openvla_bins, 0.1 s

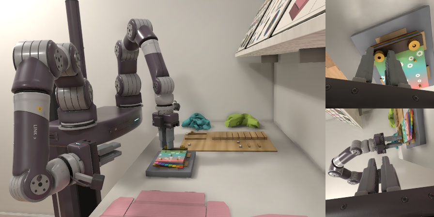R -128 109 684, 58 -18 79, 7 98 17, 12. L 16 137 980, 6 98 17, 73 7 -68, 24. Base. Camera 356, -6 -98 -16

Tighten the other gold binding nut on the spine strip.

128 128 128 128 128 128 31 128 128 128 125 86 121 65 128 128 128
